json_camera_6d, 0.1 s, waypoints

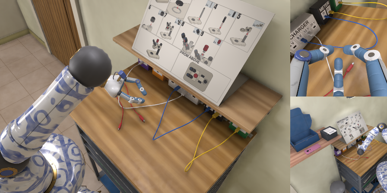R -15 4 899, 88 42 24, -43 90 -1, 22, tips 0 -19 147, 16 9 146, -17 9 146. Camera 1655, 0 -67 -75
{"arm": {"position": [-0.015, 0.004, 0.899], "rotation": [0.227, 0.093, -0.969, -0.425, 0.905, -0.012], "gripper": 0.022, "thumb": [0.000, -0.019, 0.147], "index": [0.016, 0.009, 0.146], "middle": [-0.017, 0.009, 0.146]}}

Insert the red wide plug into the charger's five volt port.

{"arm": {"position": [-0.023, 0.019, 0.897], "rotation": [0.097, 0.249, -0.964, -0.571, 0.807, 0.151], "gripper": 0.021, "thumb": [0.000, -0.018, 0.146], "index": [0.016, 0.009, 0.146], "middle": [-0.016, 0.009, 0.146]}}
